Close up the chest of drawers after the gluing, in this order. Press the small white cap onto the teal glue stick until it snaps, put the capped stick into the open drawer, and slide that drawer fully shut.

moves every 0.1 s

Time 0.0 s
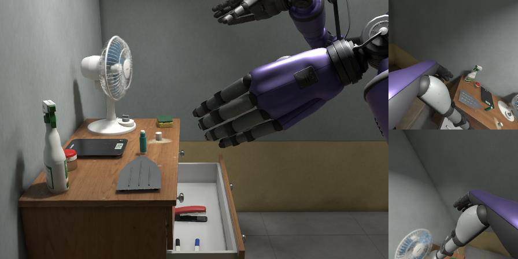C518 R529509678410544494486484598168t526482716i537682718m507683719r478684713l451681680e663548729 L526551474455550574579483559168t526518716i537318718m507317719r478316713l451319680e628596367

R502499500 L501499500
R502499501
Ri501500500m501500500r500482502l500496502
Ri503500500m502500500r501428488l503461511 L502499500
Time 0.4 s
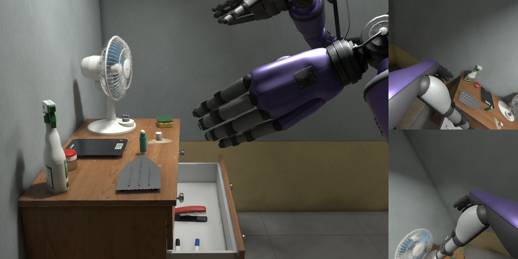C518 R529509678410544494486485598168t526482716i538682718m508683719r478669714l451676683e662548728 L526551474455550574579483559168t526518716i537318718m507317719r478316713l451319680e628596367

Ri504500500m503500500r503399448l510407492
Rm503500500r504419408l513398442
Rr504465429l508440421
Rr501494469l502487442
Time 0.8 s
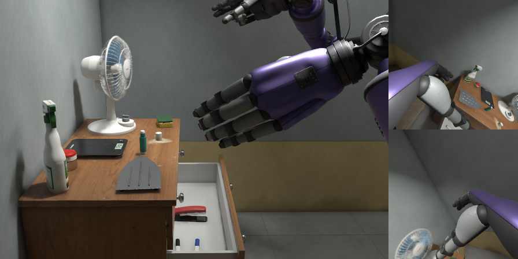C518 R529509678410544494486485598168t526481716i541682718m511683719r482569624l463566618e662548728 L526551474455550574579483559168t526518716i537318718m507317719r478316713l451319680e628596367

Rr500500495l500501480
Rt500501500i500498501m500499500r500502492l501502492
R498505498500499499500t500509502i500488501m500491500
R492514492501498496500t500514502i500486501m500488500l500501497
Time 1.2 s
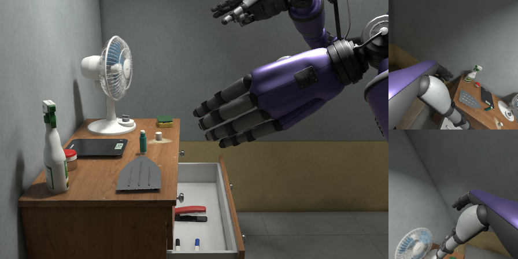C518 R528510677411545493484485598162t526486717i541672720m511677719r483571616l463568605e662549728 L527551474455550574579483559168t526518716i537318718m507317719r478316713l451319680e628596367

R484525486502497493500t500513501i501489500m500488500r500500499
R479532481502497491500i501490500m500488500
R476536479502496490500i500489500m500488500e464520479
R476536478503495490500i500490500m500488500e466519478
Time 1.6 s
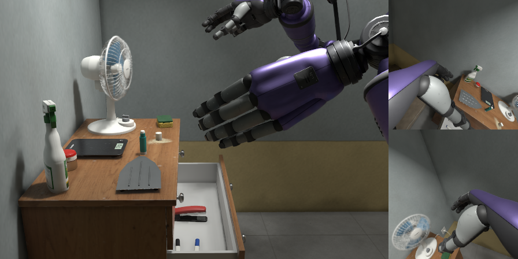C518 R519526669419558491477484596135t526498719i541658720m511661719r483570616l462568604e651555723 L526551474455550574579483559168t526518716i537318718m507317719r478316713l451319680e628596367

R476536478503495490500t500504498i500490500m500488500e467518478
R476538477502496490500t500510500i500489500m500488500e467517477
R476537477502496490500t500512500i500490500m500488500
R476537478502495490500t500512500i500489500m500488500
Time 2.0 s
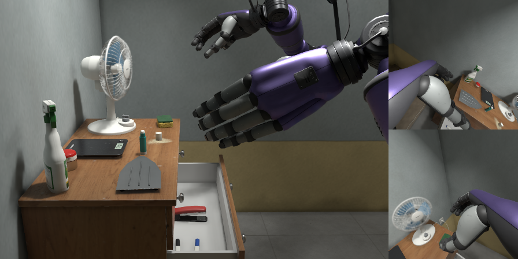C518 R508543659431571488469485594110t526509718i541645720m511645719r483570616l462568604e639560715 L526551474455550574579483559168t526518716i537318718m507317719r478316713l451319680e628596367

R476537478502495490500t500511500i500489500m500488500
R475537478502495490500t500511500i500488500m500488500
R475537477502496490500t500511500i500487500m500488500e472511474
R475537477502496491500t500511500i500487500m500488500e473509474
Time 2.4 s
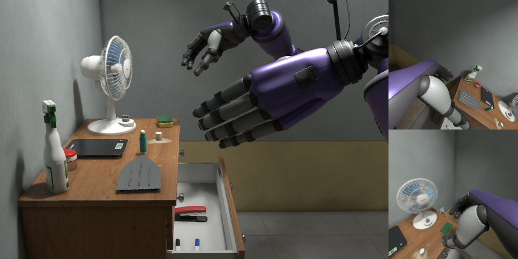C518 R498561649445582487460488591079t526523718i542628720m511628719r483570616l462568604e628564705 L526551474455550574579483559168t526518716i537318718m507317719r478316713l451319680e628596367

R476537478502496491500t500511500i500487500m500488500
R476539478502495490500t500511500i500493500m500490500
R474537478502495490500t500511500i500495500m500495500
R475537478503495490500t500512500m500497500
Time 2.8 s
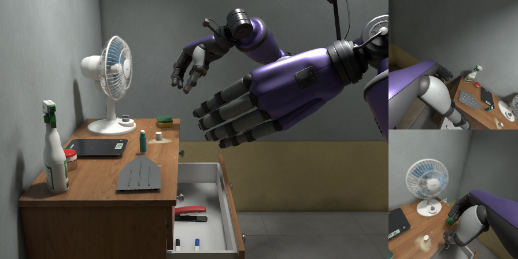C518 R487578639461591486452493587054t527538718i542617720m511617719r483570616l462568604e617567694 L526551474455550574579483559168t526518716i537318718m507317719r478316713l451319680e628596367

R477535479503496491500t500512500e475505469
R479532481502497494500t500503499i500497499m500497499r500500499l501500499e479505472
R481530482501499498500t501509497i499494498m500494498r500500495l501501496e485510475
R483531482t500502500i500499500m500499500r500500499l501500500e489514476
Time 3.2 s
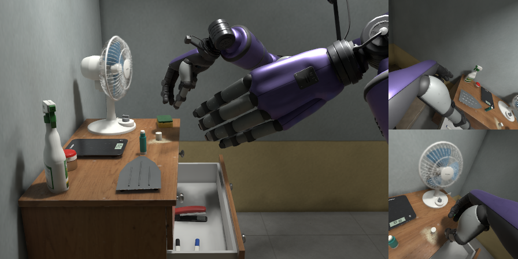C518 R478592631472595488448496585038t527549716i541612718m511612718r483570613l463569602e608568683 L526551474455550574579483559168t526518716i537318718m507317719r478316713l451319680e628596367

R483533482t500508500i500498500m500499500r500500498l500500498
R482533483t500511498i500496499m500497499r500500495l500501496
R484529485t499498501i500503501m500503501r500500502l500500502
R488524488i500505501r500500504l500500503
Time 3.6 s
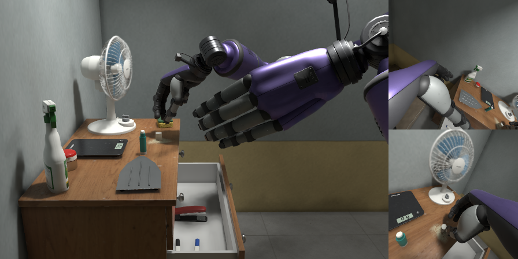C518 R470606623472595488448495585035t526552717i541614719m511614719r483570613l462569602e604574675 L526551474455550574579483559168t526518716i537318718m507317719r478316713l451319680e628596367

R493515493
R498506497l501500501
hold
hold
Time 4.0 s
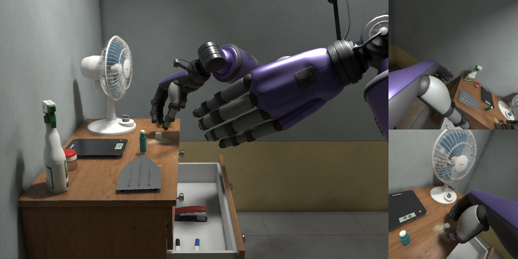C518 R469609622470595488448494585042t526548718i541616720m511616719r483570615l463569604e604576673 L526551474455550574579483559168t526518716i537318718m507317719r478316713l451319680e628596367

hold
hold
hold
R502497500
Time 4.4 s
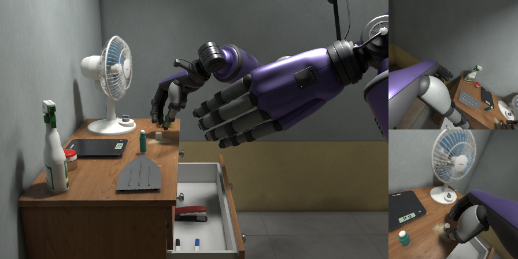C518 R469609622470594488448494585042t526548718i541616720m511616719r483570615l463569604e605576673 L526551474455550574579483559168t526518716i537318718m507317719r478316713l451319680e628596367

hold
hold
hold
R497508501
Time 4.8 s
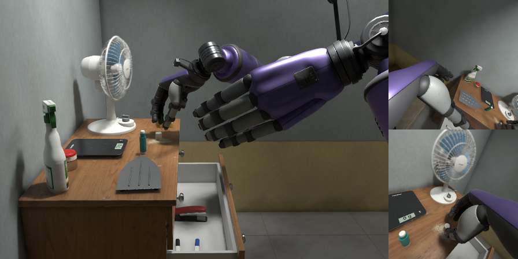C518 R469609622470594488448494585042t526548718i541616720m511616719r483570615l463569604e605576673 L526551474455550574579483559168t526518716i537318718m507317719r478316713l451319680e628596367

R494516501500499500500e495503491
R494520501
R495516502500500500500
R498512501
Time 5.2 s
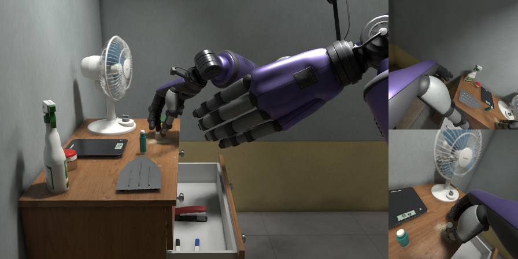C518 R466617623471595487447495585042t526548718i541616720m511616719r483570615l463569604e605577672 L526551474455550574579483559168t526518716i537318718m507317719r478316713l451319680e628596367

R500511500
R501512500
R501511501
R501506501
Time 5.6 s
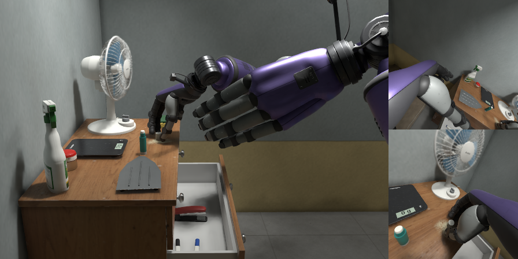C518 R466622623471595487447495585042t526548718i541616720m511616719r483570615l463569604e606580672 L526551474455550574579483559168t526518716i537318718m507317719r478316713l451319680e628596367

R501500500
hold
hold
Rt500506500i500495500m500496500
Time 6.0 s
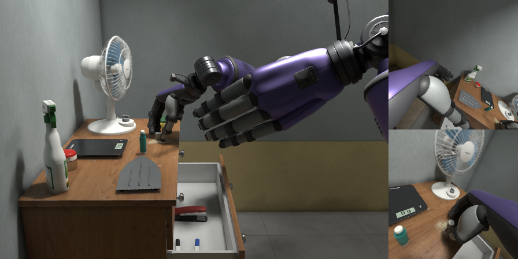C518 R466622622470595488447495585042t526548718i541616720m511616719r483570615l463569604e606580672 L526551474455550574579483559168t526518716i537318718m507317719r478316713l451319680e628596367

Rt500507500m500495500
Rt500506500i500494500m500495500
Rt500505500i500494500m500495500
Rt500505500i500494500m500495500
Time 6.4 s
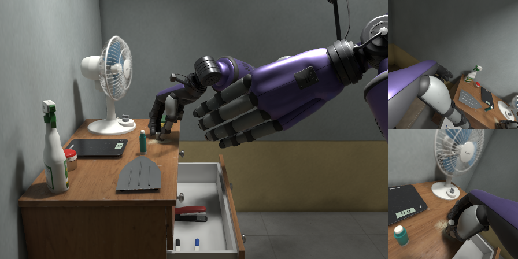C518 R466622622470595488447495585026t526556718i541608720m511609719r483570615l463569604e606580672 L526551474455550574579483559168t526518716i537318718m507317719r478316713l451319680e628596367

Rt500505500i500494500m500495500
Rt500505500i500494500m500495500
Rt500505500i500494500m500495500
Rt500500499i500499499m500495500
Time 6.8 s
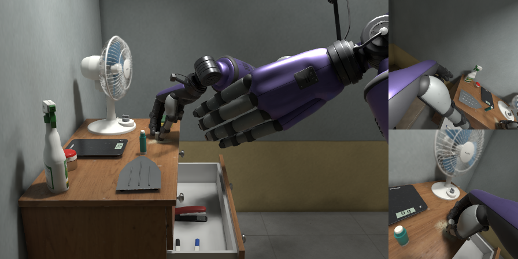C518 R466622622470595488447495585017t526560719i542603720m511603720r483570615l463569604e606580672 L526551474455550574579483559168t526518716i537318718m507317719r478316713l451319680e628596367

Rm500499500
Rt501514496i499492498m500496498r500500498l500500499
Rt503527492i498486496m500491495r500500495l501500496
R501498500t504534489i497482495m499486494r500500495l501501496
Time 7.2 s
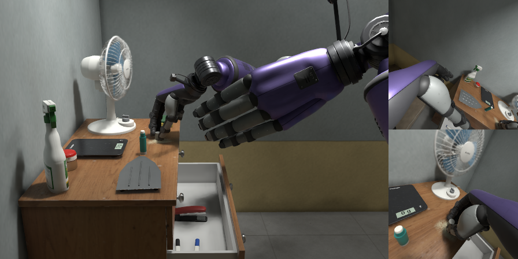C518 R466622622470595488447495585013t526562717i542601720m511602719r483570612l463569601e606580672 L526551474455550574579483559168t526518716i537318718m507317719r478316713l451319680e628596367

R500487497t503529490i497484494m499487494r500500495l501501496
R499472494500499500500t503522494i497487496m499490496r500500495l501501496e487488489
R498458491t503523492r500501495l501501496e483481487
R498451488500498499500r500501495l501501496e479478483
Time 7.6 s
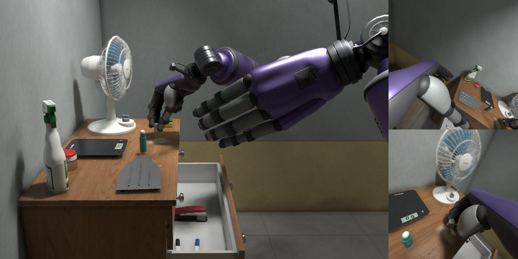C518 R465609620470595487447494584013t525563717i543601720m510602719r483571606l463570596e603576671 L526551474455550574579483559168t526518716i537318718m507317719r478316713l451319680e628596367

R495453479501497499500t504526491i496485495m500488495r499501495l500501496e476478477
R493460471501496499500t504529490i496483494m500486494r499501495l500501496e474479470
R490472461502495499500t504530489i496482493m500486493r499501496l500501496e475483464
R488481455502494499500r500502497l500501497e476486460
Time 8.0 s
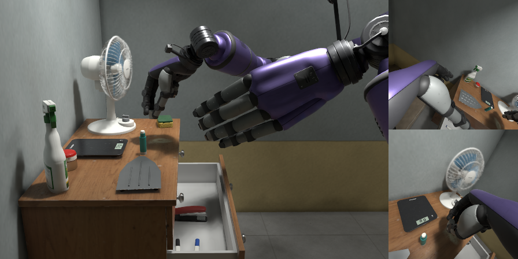C518 R461595606473596487441495581012t525563717i542601720m511602719r483571600l462572590e594567663 L527551474455550574579483559168t526518716i537318718m507317719r478316713l451319680e628596367

R489491455502493499500t505530489r500502498l500501498e480490461
R490497460502493500500
R492501468501496501500i496483494r499503499
R494506474
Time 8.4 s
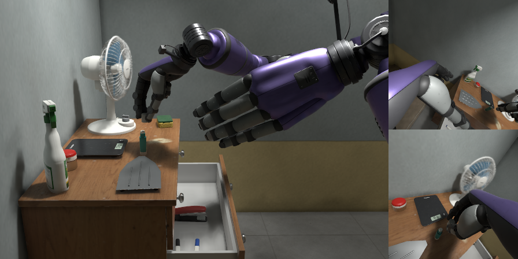C518 R456594591477597488435494576012t526563717i542601720m511602719r483574598l462573589e588563649 L527551474455550574579483559168t526518716i537318718m507317719r478316713l451319680e628596367

R495511477
R496513481
R499508490
hold
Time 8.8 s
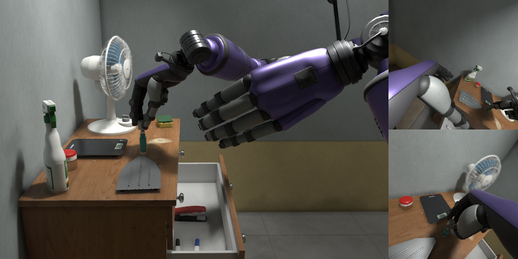C518 R455598584476596488435493576012t526563717i542601720m511602719r482575598l461573589e586564643 L526551474455550574579483559168t526518716i537318718m507317719r478316713l451319680e628596367

hold
Rt504525492i497486495m499488495r500501498l500501499
Rt504521494i497487496m499490496
R502500499501499498500r500501499l501500500
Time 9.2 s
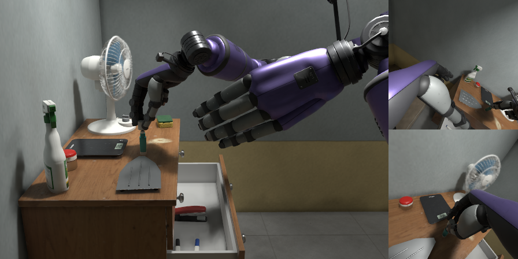C518 R455598584476596488435493576013t526563718i542601720m511602719r483576597l461574588e586565644 L526551474455550574579483559168t526518716i537318718m507317719r478316713l451319680e628596367

R503501498502499497500t504522493
R502504498501500498500t504524492i497486495
R502508499t504522493i497487495 L501499500
R501506501t504523492i497486495m500490495
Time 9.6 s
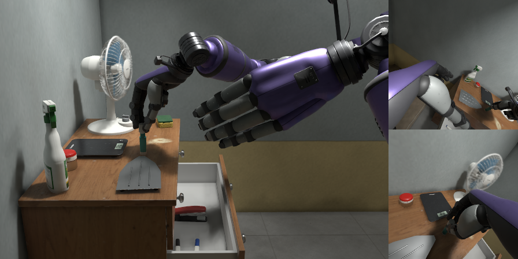C518 R455601584479597489435494576013t526563718i543601720m511602719r483576597l461574588e586565642 L526551474455550574579483559168t526518716i537318718m507317719r478316713l451319680e628596367

Rt504522493i497487496m500490496
Rt504524492i496487495
R502498500t503522493
Ri497487495
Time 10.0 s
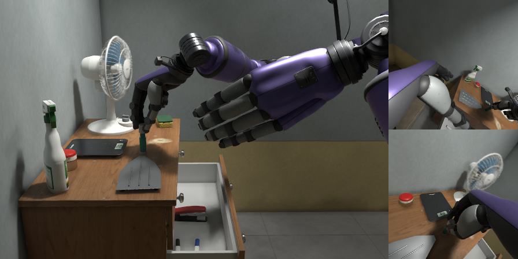C518 R455601584478597489435494576013t526563718i542601720m511602719r483576597l461574588e586565642 L526551474455550574579483559168t526518716i537318718m507317719r478316713l451319680e628596367

hold
R501499500500500499500
R500499500500500498500
R500500501500500498500
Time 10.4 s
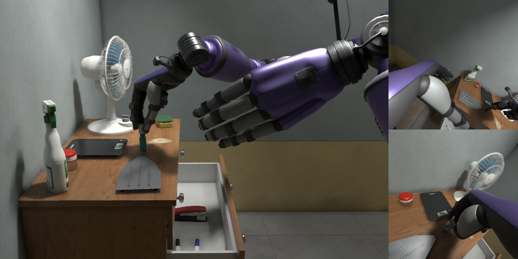C518 R455601584480597489435496576013t526563718i542601720m511602719r483576597l461574588e586565641 L526551474455550574579483559168t526518716i537318718m507317719r478316713l451319680e628596367

R501502501
R501503500e497497492
R501505500t504525492i496486495m499489495e497499492
R501507500t504528490i496484494m499488494
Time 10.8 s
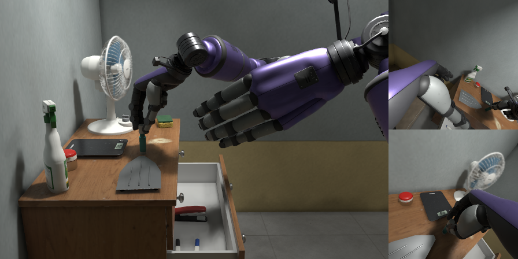C518 R455602584480597489435496576012t526563718i542601720m511602719r483576597l461574588e585563641 L527551474455550574579483559168t526518716i537318718m507317719r478316713l451319680e628596367

R502509500t504531489i496482494m499486494
R502511501
R501513501500500499500
R501515500t503531489i496483494m500487494
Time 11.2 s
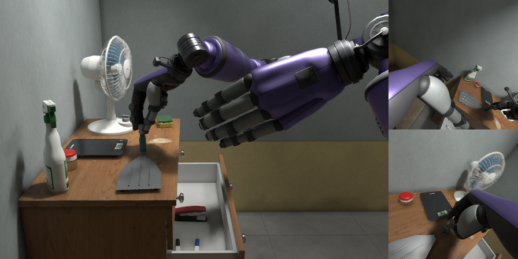C518 R455602584480597489435496576012t526564717i542601720m510602719r483576597l461574588e586564642 L527551474455550574579483559168t526518716i537318718m507317719r478316713l451319680e628596367

R501517500
R501500501500500500500 L500500500
hold
hold
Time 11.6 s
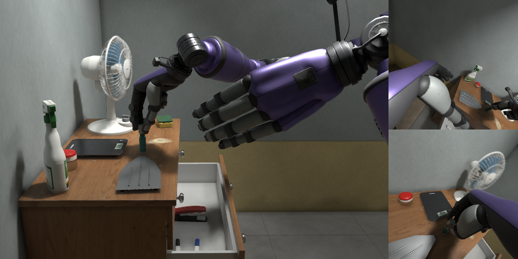C518 R455602584480597488435496575012t526564717i542601720m511602718r483576597l461574588e586564642 L526551474455550574579483559168t526518716i537318718m507317719r478316713l451319680e628596367

hold
hold
hold
R502496500500500499500
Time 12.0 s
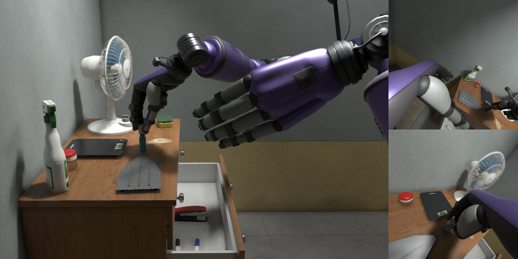C518 R455602584480597489435496575012t526564717i542601720m511602718r483576597l461574588e586564642 L526551474455550574579483559168t526518716i537318718m507317719r478316713l451319680e628596367

R502493500
Rt503528490i496485494m499488495
Rt502521493i497488496m500491496
hold
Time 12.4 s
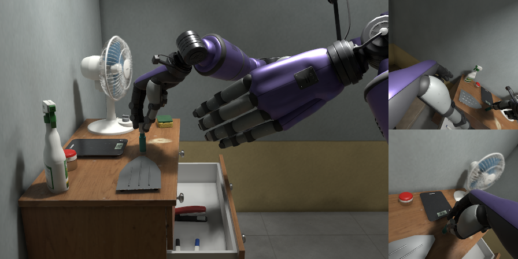C518 R455601584481598489435496576012t526563717i542601720m511602718r483576597l461574588e585563641 L526551474455550574579483559168t526518716i537318718m507317719r478316713l451319680e628596367

hold
R501499499502500500500
R501500498505500501500
R501501497506500501500t503523493m499489496
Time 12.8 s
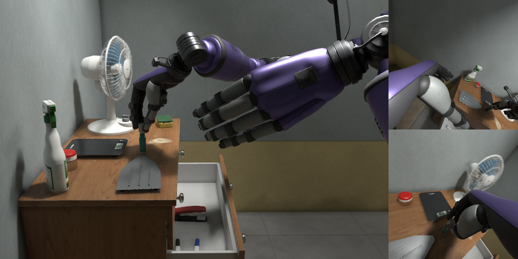C518 R455601584481598493434493575012t526563717i542601720m511603719r483576597l461574588e585563640 L526551474455550574579483559168t526518716i537318718m507317719r478316713l451319680e628596367

R501502498
R501503500t503522493m500490496
R501505501t503525491i497486495m500489495
R501505500t502522493i497487496m500490496
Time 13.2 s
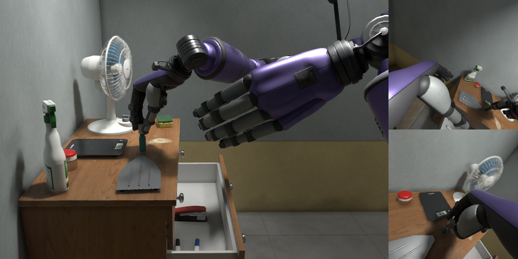C518 R455602584480598495435491575012t526564717i542601720m511602719r483576597l461574588e585563639 L527551474455550574579483559168t526518716i537318718m507317719r478316713l451319680e628596367

R501507500t503525491i497486495m500489495
R501509500t503527490i496484494m500487494
R502511500t503530489i496483494m499486494
R502513500m499486494
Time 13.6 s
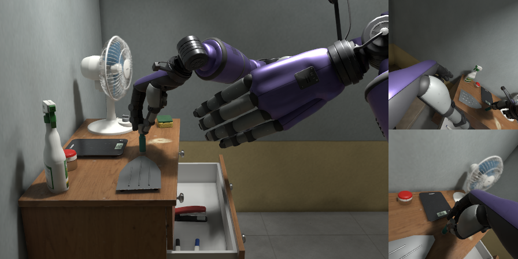C518 R455602584480598495435491575011t526564717i543601720m510602718r483576597l461574588e585564639 L527551474455550574579483559168t526518716i537318718m507317719r478316713l451319680e629596367

R501516500
R501500501500500500500 L500500500
hold
hold
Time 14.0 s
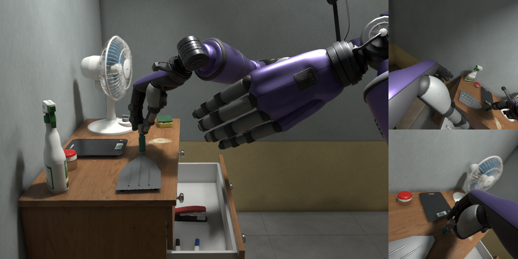C518 R454602584479598495435490575011t527564717i543601720m510602718r483576597l461574588e585564639 L526551474455550574579483559168t526518716i537318718m507317719r478316713l451319680e629596367

hold
hold
hold
R502501499500500499500
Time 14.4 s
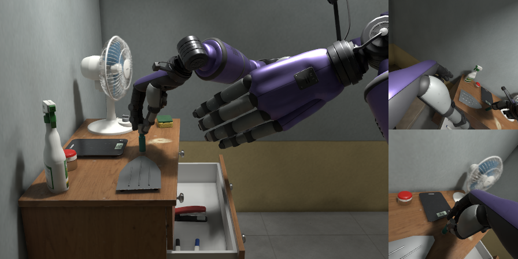C518 R455602584480598495435490575011t527564717i543601720m510602718r483576597l461574588e585564639 L526551474455550574579483559168t526518716i537318718m507317719r478316713l451319680e629596367

hold
R501502500
R501503500
R502501500
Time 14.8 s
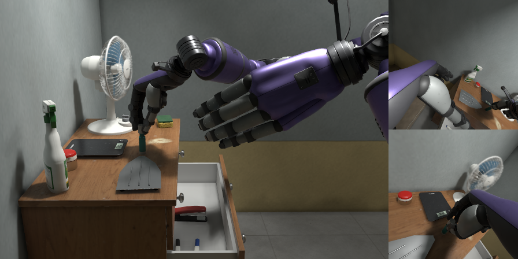C518 R455602584480598495435491575011t527564717i543601720m510602718r483576597l461574588e585564639 L526551474455550574579483559168t526518716i537318718m507317719r478316713l451319680e629596367

hold
R502501501
R502500500
R502500498
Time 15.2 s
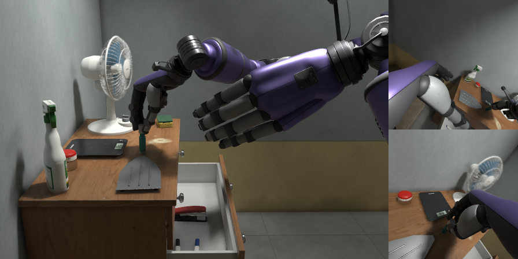C518 R455602584480598495435491575011t526564717i543601720m510602718r483576597l461574588e585564639 L526551474455550574579483559168t526518716i537318718m507317719r478316713l451319680e629596367

R501500498
R499499500
hold
R501501501t503528490i496484494m500487495
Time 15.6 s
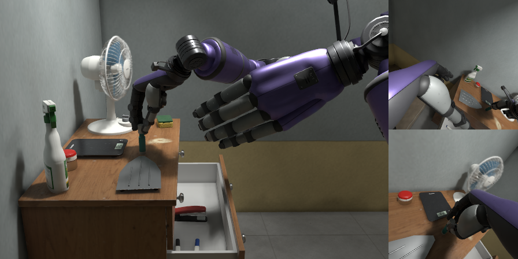C518 R454602584481598495435491575011t526564717i543601720m510602718r483576597l461574588e584564638 L526551474455550574579483559168t526518716i537318718m507317719r478316713l451319680e629596367

Rt502521493i497487495m500490496
R501502500t502524492i497486495m500489496
R501503500t503527491i496485495m500488495
Rt503530489i496483494m500486494
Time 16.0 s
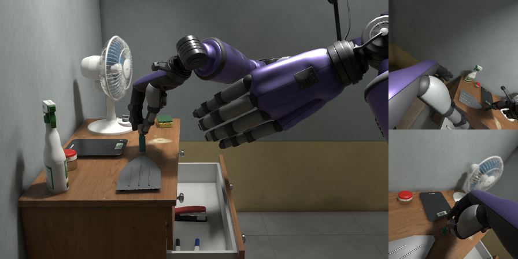C518 R455602584480598495435491575011t527564717i543602720m510602719r483576597l461574588e585564638 L526551474455550574579483559168t526518716i537318718m507317719r478316713l451319680e629596367

R501503500
hold
R501504500
hold
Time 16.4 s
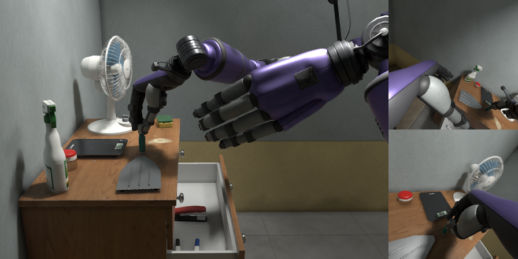C518 R454602584480598495435491575011t527564717i543601720m511602719r483576597l461574588e585564638 L527551474455550574579483559168t526518716i537318718m507317719r478316713l451319680e629596367

hold
R501502501
R502501501
hold
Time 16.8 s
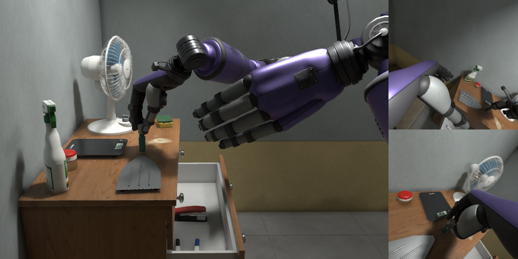C518 R455602584480598495435491575011t527564717i543601720m511602719r483576597l461574588e585564638 L526551474455550574579483559168t526518716i537318718m507317719r478316713l451319680e629596367

R502502500
R501503500
R501504500
hold
